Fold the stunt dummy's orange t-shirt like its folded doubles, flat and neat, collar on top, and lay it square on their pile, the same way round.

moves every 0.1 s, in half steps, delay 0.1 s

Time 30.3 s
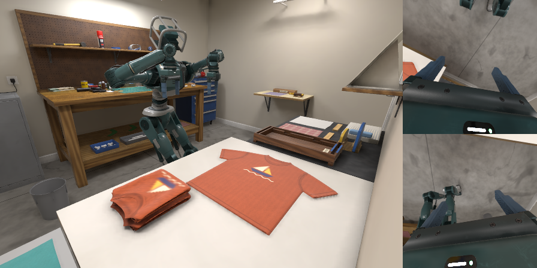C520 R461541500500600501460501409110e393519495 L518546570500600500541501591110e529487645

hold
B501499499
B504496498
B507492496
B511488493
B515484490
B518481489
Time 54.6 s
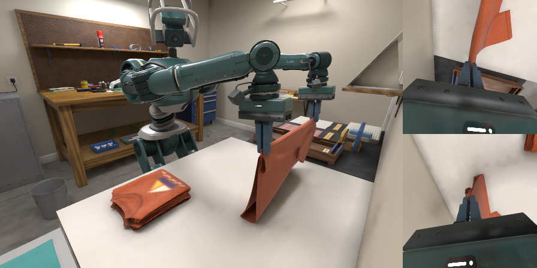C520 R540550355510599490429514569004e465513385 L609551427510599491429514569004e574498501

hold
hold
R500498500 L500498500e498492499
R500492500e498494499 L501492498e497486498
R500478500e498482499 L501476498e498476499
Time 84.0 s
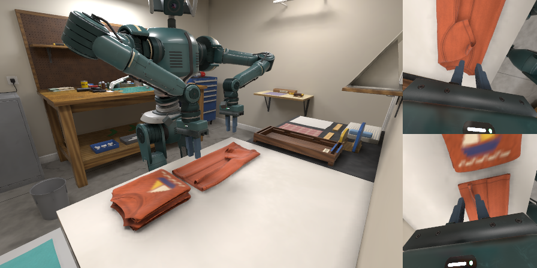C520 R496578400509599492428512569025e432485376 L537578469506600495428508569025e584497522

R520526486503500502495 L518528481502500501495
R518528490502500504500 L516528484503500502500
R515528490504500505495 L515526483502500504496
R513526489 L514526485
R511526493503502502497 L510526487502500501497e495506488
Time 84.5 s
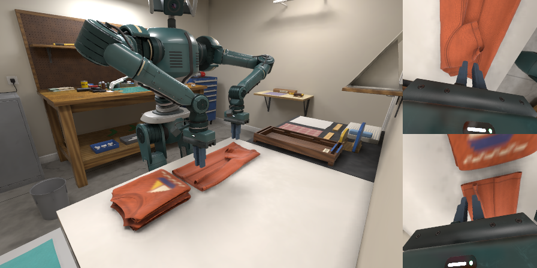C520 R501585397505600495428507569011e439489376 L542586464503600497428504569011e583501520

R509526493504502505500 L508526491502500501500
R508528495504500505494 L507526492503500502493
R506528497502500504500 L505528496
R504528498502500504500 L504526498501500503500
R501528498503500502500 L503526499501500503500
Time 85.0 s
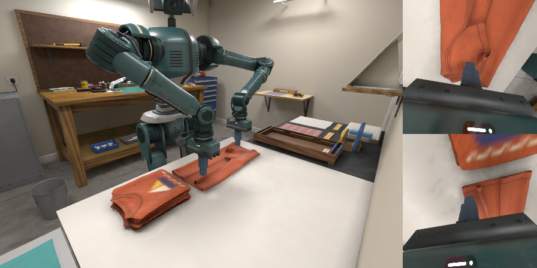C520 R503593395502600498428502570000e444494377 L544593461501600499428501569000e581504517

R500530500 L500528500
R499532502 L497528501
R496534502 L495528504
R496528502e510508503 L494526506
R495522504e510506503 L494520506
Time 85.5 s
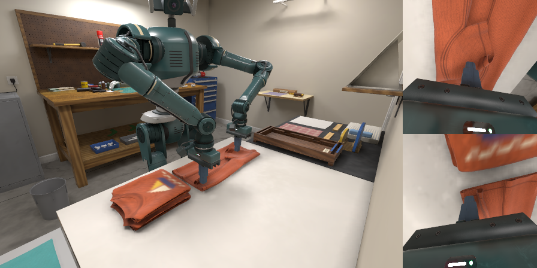C520 R503601395501600500428501570000e446499378 L544600462500600500428500569000e580508516

R497512505 L490512508
R493508508 L490506508
R489504510 L488502512
R487502511e487512499 L487502513
R488502512e482514499 L485502514
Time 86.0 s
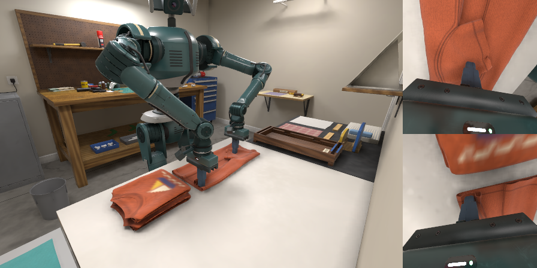C520 R501605397501600500428501569000e447500379 L542604464500600500428500569000e579510517

R487502513e487510499 L483502513
R488500512e487508499 L483500513
R486500512e491506499 L485500514
R486502512 L485500514
R487502513 L482502515
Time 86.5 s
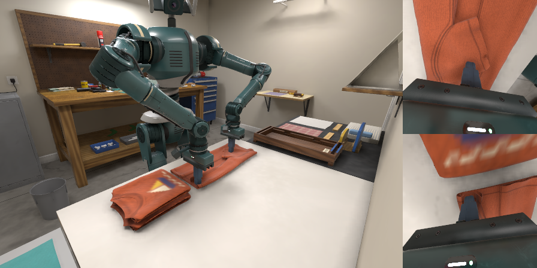C520 R498605400501600500428501570000e443502378 L537604467500600500428500569000e579511518

R487500513 L483502513
R487500513 L485500514
R489500510 L489500510
R491500507 L491500507
R494496506 L494496503
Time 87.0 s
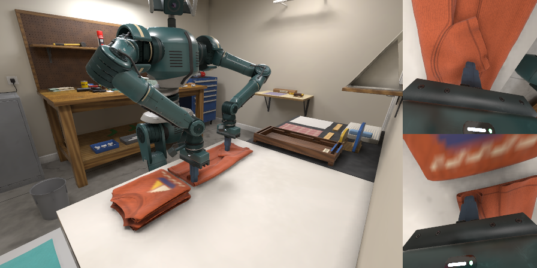C520 R494605403501600500428501570000e441503378 L533604471500600500428500569000e579513519

R495490504 L497490501
R496482502 L498482499
R496476502 L498476499e505482496
R496468502 L498470499
R496462502 L498466499
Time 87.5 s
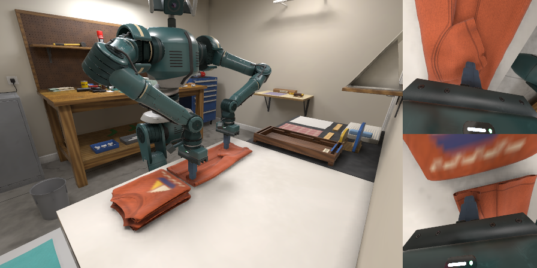C520 R493601404501600500428501570000e439501377 L532600471500600500428500569000e580511518

R496458502 L500462500
R497456501 L500460500
R499458502 L500460500
R500464500 L498466499
R500474500 L498474499
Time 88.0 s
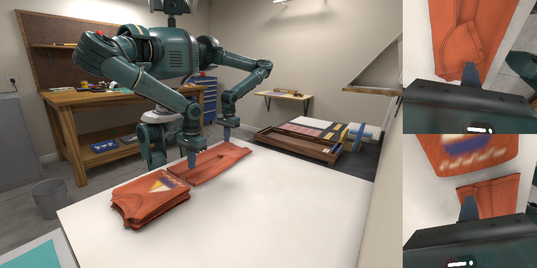C520 R492590405501600500428501570000e435495376 L532590471500600500428500569000e582505519

R500484500 L498484499
R500492500 L501492498
hold
hold
hold
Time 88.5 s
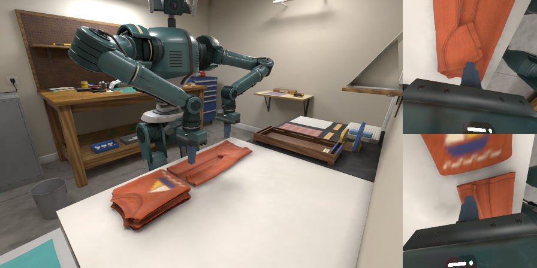C520 R492586405501600500428501570000e434493376 L532586471500600500428500569000e582503520

B499498497
B498495490
B497490482
B496485473
R498500499 B494480465
B493476457
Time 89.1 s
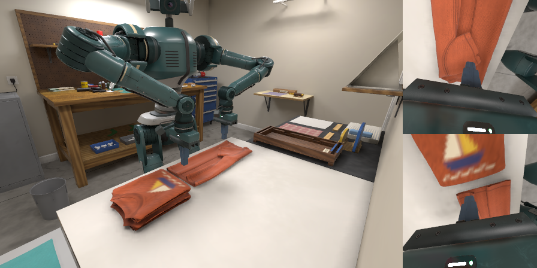C520 R484586401500600500432501573000e424493375 L527586465500600500431500573000e579503511

B492473450
B490470444
B489467440
B489465437
B488464435
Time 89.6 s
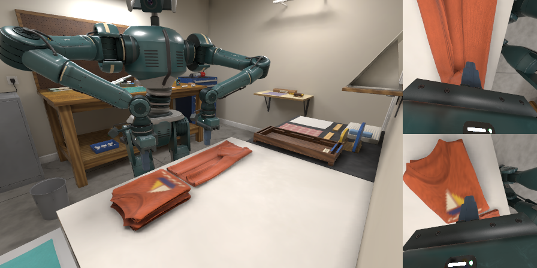C520 R450586392501600500447501585000e386493377 L504586446500600500447500585000e564503481

B488463433
B488464432
B488464434
B488465436
B489467440
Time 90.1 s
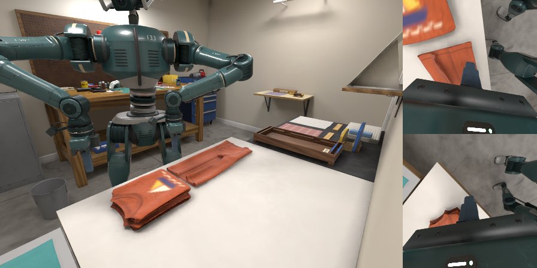C520 R403586389501600500470501595000e338493391 L469586428500600500469500595000e537503447

B490470444
L502500501 B492473450
B493476456
B494480464
B495485472
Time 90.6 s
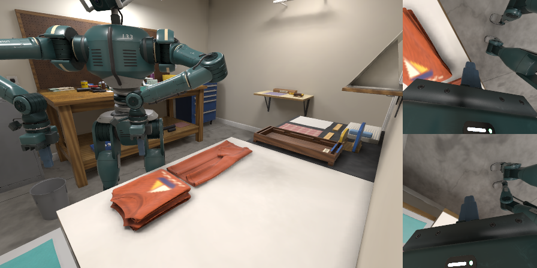C520 R366586395501600499490501599000e303493410 L439586420500600500489500599000e509503425

B497489480
B499494489
hold
hold
hold
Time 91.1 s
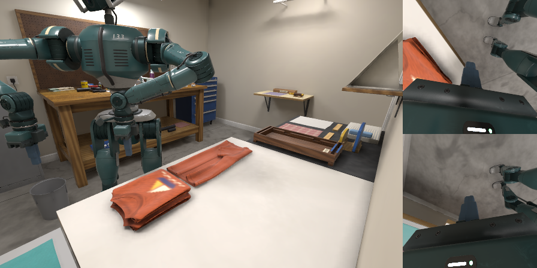C520 R355586399501600499496501600000e293493418 L429586419500600500496500600000e499503420

hold
hold
B501500502
B504501511
B509502523
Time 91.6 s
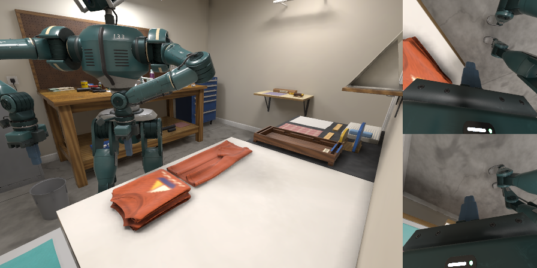C520 R355586398500600499496501600000e293493417 L430586419500600500495500600000e500503420

B515503536
B520505547
B523506557
B526507565
B528507572
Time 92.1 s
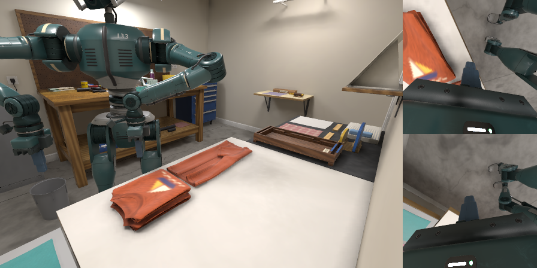C520 R372586385501600500481501598000e308493395 L443586416500600500481500598000e512503427

B530508575
B530508577
B530508576
B529508573
B527507567
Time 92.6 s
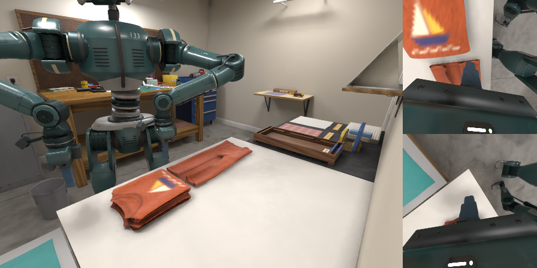C520 R409586366500600500455500589000e345493358 L468586416500600500454500589000e532503446

B524506559
B520505550
B515504540
B511502528
B506501515
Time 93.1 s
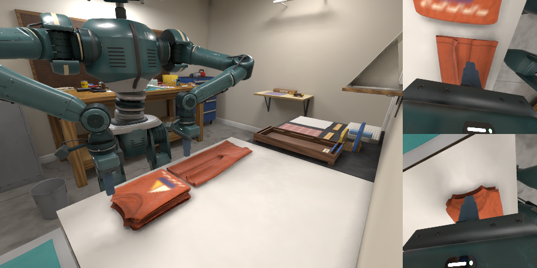C520 R440586360500600500437500578000e379493338 L487586420500600500437500577000e543503463

hold
hold
hold
hold
hold
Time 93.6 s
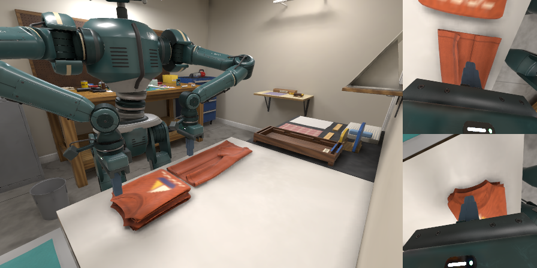C520 R443586359501600500435501576000e383493336 L489586421500600500435500576000e544503465

R501500503500498500500 L501500498500498500500
R499500509500496500510 L502500497500496500510
R502500517500490500506 L504500493500490500506
R503498523500486500504 L506500490500486500506
R505498531500482500500 L510500487500482500500
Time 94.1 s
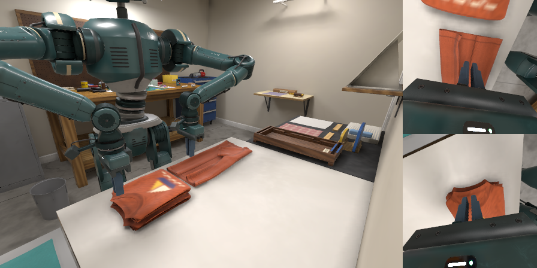C520 R444586361501600500432501574010e384493336 L490586420500600500432500573004e544503465

R505498538500478500507 L512500484500476500508
R508498546500472500500 L514500480500472500500
R509498552500468500505 L515500479500468500504
R510498554500468500500 L513500478500466500500
R511500553500468500504 L513500478500466500504
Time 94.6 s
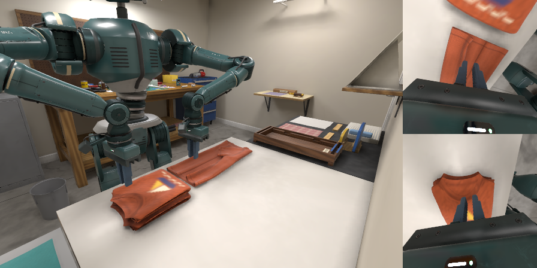C520 R445585372501600500417501556014e390494336 L493586416500600500417500556014e544504465

R512500551499466502500 L512500479500466500500
R512498551499466502505 L511500481500466500505
R514498550500468500500e550502509 L511500481498466499500
R516500549500468500504e554498511 L508500482498466499504
R517500550502466501500 L507500483500466500500
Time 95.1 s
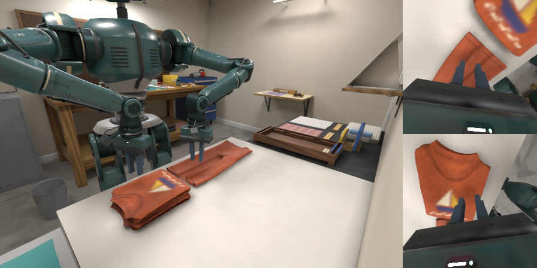C520 R448585386500600499404500528023e402495338 L497586410500600500403500526023e543506464

R518500548502466501504 L506500485500468500504
R519500546500468500500 L505500487500468500500
R520498544500468500504 L504500489500466500505
R521498543500468500500 L504500489500466500500e499500495
R524500542500466500503 L503500490500466500500
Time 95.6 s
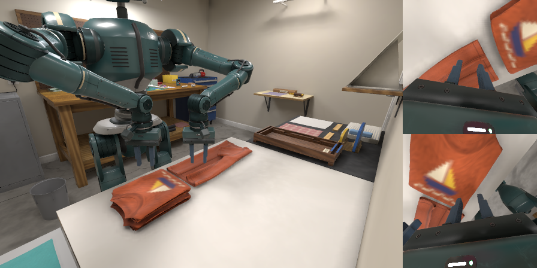C520 R453585399500600500400500498035e417496342 L498586406500600500400500495036e542508463

R525502540500468500500 L500500493500468500500
R525502540500468500500 L499502495500468500500
R528506540500468500500 L499506495498470499500
R528512540502468501500 L497512494498470499503
R528520540502470501500 L497518494500470500500
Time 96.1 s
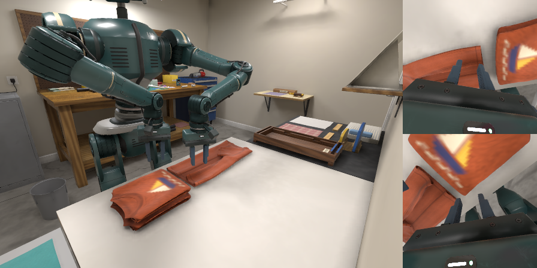C520 R459586410500600499406500467038e429497350 L499587404500600500406500465036e541509462

R529524538500470500500 L499522495500472500500
R527526537501470498500 L498524496500472500500
R527528537501470498500 L497526498500472500500
R526528531500472500500 L498526496500474500500
R524526526500476500500 L498524496500478500500
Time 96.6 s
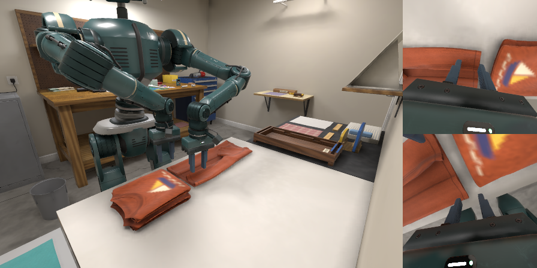C520 R467592421500600500419500442038e440502359 L498593403500600500419500441039e539514462

R520522521500482500500 L498518496500482500500
R516516516500486500500 L499514497500486500500
R512510512500490500500 L498510499498492499500
R508506507500494500500 L498506499498496499500
L500502500500498500500
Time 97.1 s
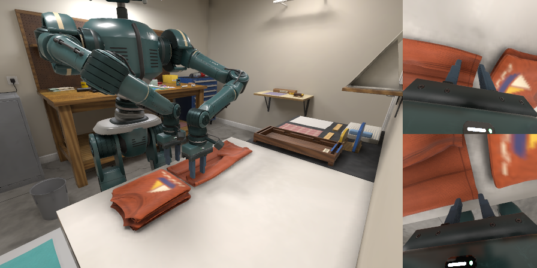C520 R471597426500600500429500429038e445506366 L497597402500600500429500429039e538518461

hold
hold
R500506500 L500504500
R500510500 L500510500
R502514501501500498500 L499514502
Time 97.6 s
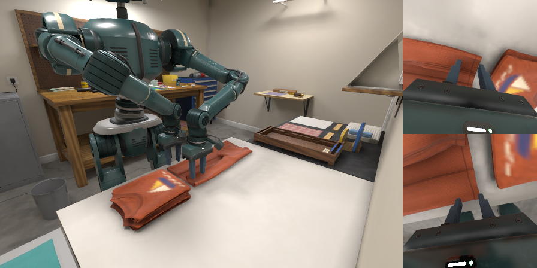C520 R472598426500600500430500428038e445506367 L497598402500600500430500428039e538518461

R502516501 L499516502
R501518503 L500516500
R501518503 L500516500
R502516501 L502514501
R500512500e496514502 L500512500
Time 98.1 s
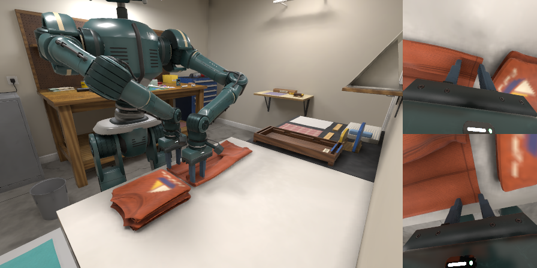C520 R472602427500600500430500428038e445509368 L497602402500600500430500428039e537520461

R500506500e494512499
L500502500500498500497
L502500501500498500496
hold
L500500500500500500503
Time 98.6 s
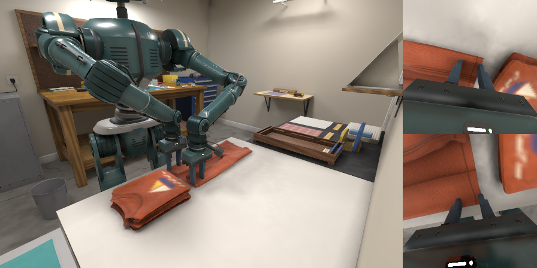C520 R472604427500600500430500428038e444511368 L497604402500600500431500428035e536521461

hold
hold
hold
R500502500 L500502500
R500504500 L500504500
R500506500 L500506500
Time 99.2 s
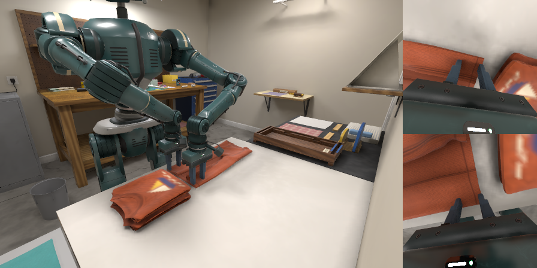C520 R472604427500600500430500428038e444511368 L497604402500600500431500428038e536521461

R500506500 L500506500
R500506500 L500506500
R500506500500500500495 L500506500500500500495
R500506500 L500506500
L500506500
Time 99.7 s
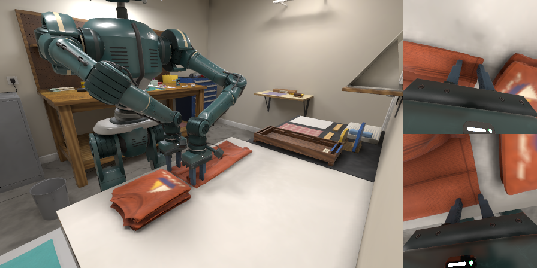C520 R472605427500600500430500428034e444512368 L497605402500600500431500428033e536522461

hold
R500504500500500500495 L501506503500500500496
hold
hold
hold
R498504499500500500496 L502506501503500499495
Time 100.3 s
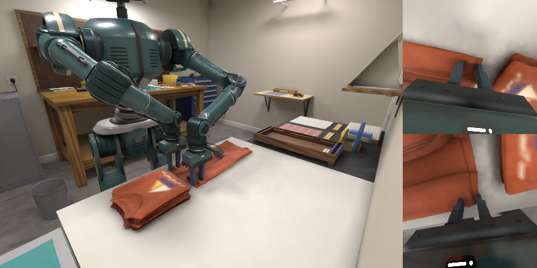C520 R472605427500600500430500428029e444512369 L497605402500600499431499428029e536522461

hold
R500506500502500501495 L501506503500500500495
hold
R501504498500500500495 L501506503500500500496
hold
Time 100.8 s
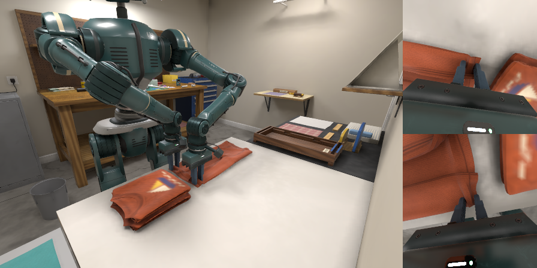C520 R472605427500600500430500428021e444512369 L497605402500600499431499428020e536522461

R498504499500500500495 L502506501503500499494
hold
R499506497500500500496 L502506501500500500496
hold
R500504500500500500497 L501506503500500500496
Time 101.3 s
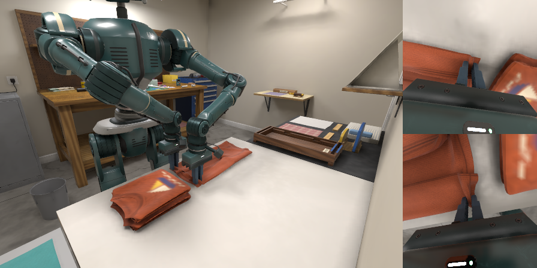C520 R472605427501600500430500428010e444512369 L497605402500600500430500428010e536522461

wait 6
R501506498
hold
hold
R500504500
hold
hold
hold
hold
R501506498
hold
hold
hold
R500504500
hold
hold
hold
hold
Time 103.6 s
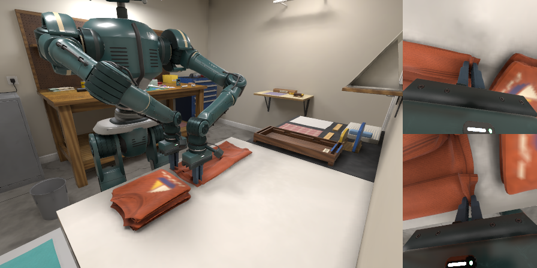C520 R472605427501600500430500428008e444512369 L497605402500600500430500428008e536522461

R501506498
hold
hold
hold
R500504500
hold
hold
hold
R501506498
hold
hold
hold
R498504499
hold
hold
R501506498
hold
hold
hold
hold
R500504500
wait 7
R501506498
hold
hold
R498504499
hold
hold
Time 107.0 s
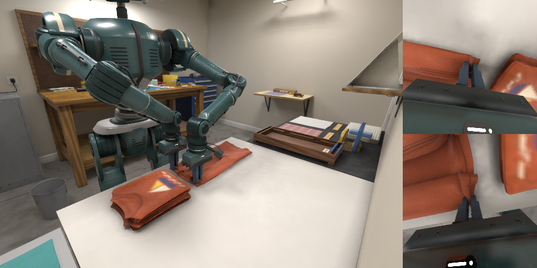C520 R472605427501600500430500428008e444512368 L497605402500600500430500428008e536522461

R501500498 L500502500
R501496498 L500496500
R502492497 L501492498
R502488497 L504488498
R502484497 L504484498
R502482497 L502482497
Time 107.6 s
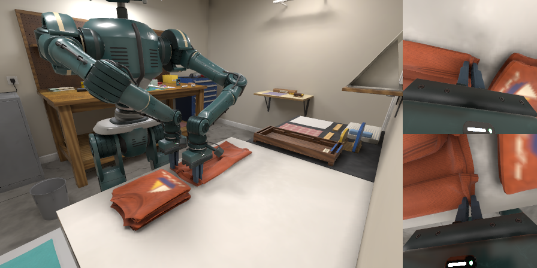C520 R472604427501600500430500428007e444511368 L498603402500600500430500428008e536521461

R503478495502500501500 L501478494
R504476493 L502474492
R505472491 L505472491
R503468490 L503470490
R502468489 L503468490
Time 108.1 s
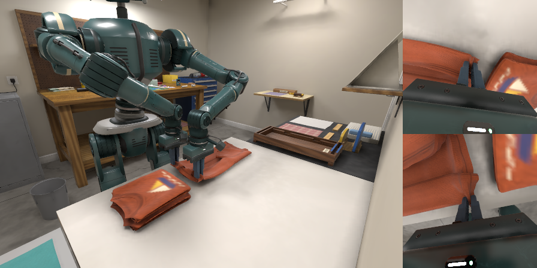C520 R473597425500600501430501428007e444506365 L499597401500600500430500428008e537518461

R504468489 L503466488
R503468488 L503468488
R501468487499500502500 L501468487
R499468486 L499468486
R500468484 L497468485
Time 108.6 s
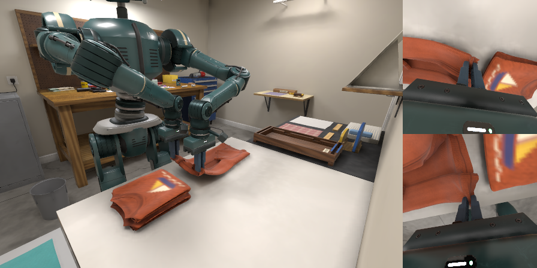C520 R474588422500600501430500428007e442500362 L499588398500600500430500428008e539514459

R498468483 L497468482
R497468482 L498468480
R495468481 L495468481
R493470480 L493470480
R491472481 L493472480
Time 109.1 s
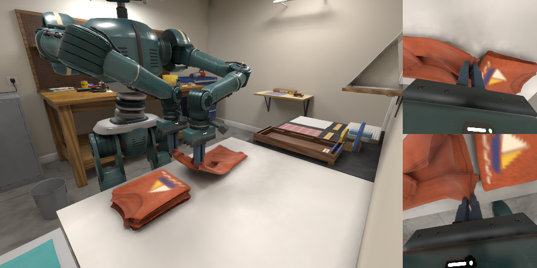C520 R474580417500600500430500428007e439494357 L499579393500600500430500428008e538510456

R491472481 L491472481
R490472482 L488472481
R490474482 L488474481
R486476480 L488476481
R484476479 L484474479
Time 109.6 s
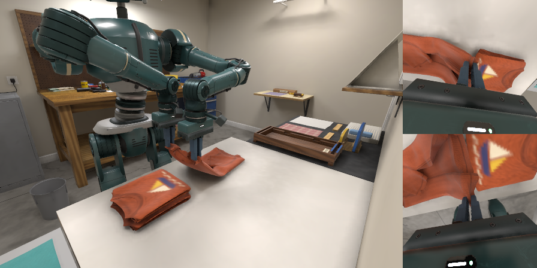C520 R471572412500600500430500428007e434488353 L496572388500600500430500428008e536507451

R483474478 L483474478
R481474477 L480476479
R479478476 L478478478
R478482478 L479480476
R477486475 L479486476
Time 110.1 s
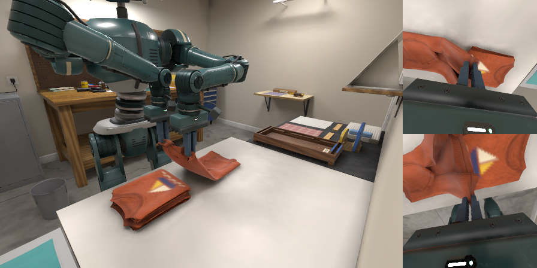C520 R466565406500600500430500428007e427483348 L491565382500600500430500428008e533505444

R476492477 L478492478
R476498477 L476498477
R475504479 L476504477
R475508479 L473510479
R473512479e470496487 L472514481
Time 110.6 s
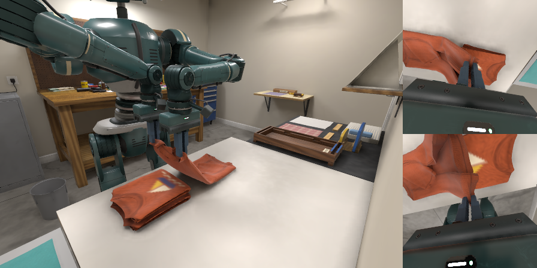C520 R460564400500600500430500428007e418481343 L485563375500600500430500428008e528504437

R472516481 L473516479
R473518482 L473516479
R473520482 L473518482
R473520482 L475520483
R475520483 L477520484
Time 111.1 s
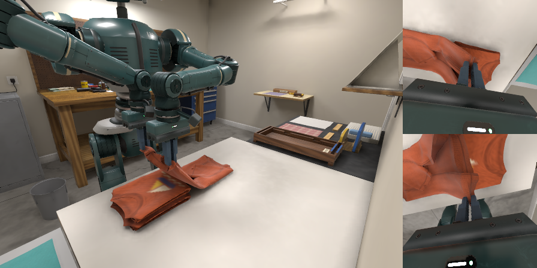C520 R453568394500600500430500428007e411482340 L478568370500600500430500428008e521506431

R478520482 L477520484
R479522485 L479522485
R480524486 L480526486
R480528486 L482528487
R482528487 L482528487
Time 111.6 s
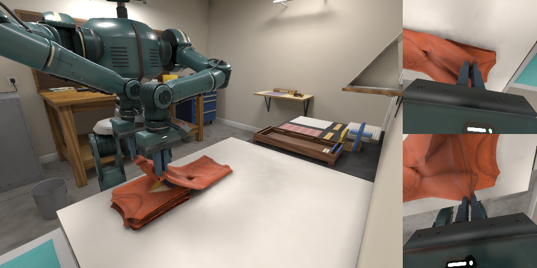C520 R447574390499600501430500428007e404485338 L472574366500600500430500428008e514509427

R482530487 L483528485
R484530488 L482530487
R484530488 L484530488
R485530486 L487530487
R487530487e479522497 L486530489
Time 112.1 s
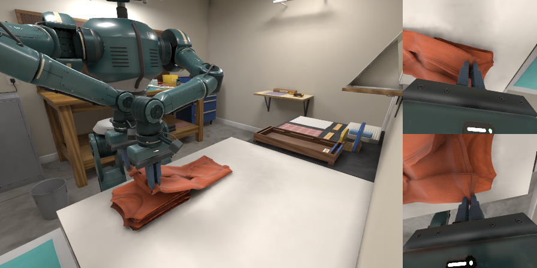C520 R442582386500600501430500428007e399490337 L468582362500600500430500428008e507513424

R488530488e477534500 L486530489
R488528488e475530499 L489528491
R489524491e487520502 L491526492
R492522493e488516500 L493522491
R494520494e487520502 L494518494
